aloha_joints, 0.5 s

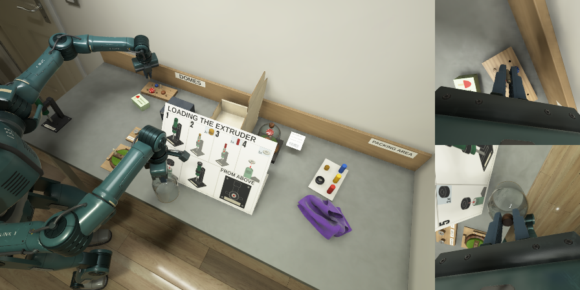R joints 101 12 -92 65 -79 94 -126, 543 -41 156, -2 1 -100, 0 -100 -1, 20. L joints 111 65 -121 67 -92 87 -73, 472 585 92, -7 26 -96, 96 29 1, 7. Torso joints 308. Base. Camera 658 -515 939, 9 59 -80, 99 -14 0
[1.941, 1.140, -2.114, 1.169, -1.614, 1.512, -1.282, 0.07, 1.756, 0.204, -1.610, 1.132, -1.384, 1.647, -2.208, 0.18, 0.308, 0.000, 0.000, 0.000]

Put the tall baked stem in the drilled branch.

[2.066, 1.162, -2.119, 1.554, -1.576, 1.677, -0.792, 0.00, 1.757, 0.204, -1.609, 1.132, -1.383, 1.649, -2.208, 0.00, 0.307, 0.000, 0.000, 0.000]
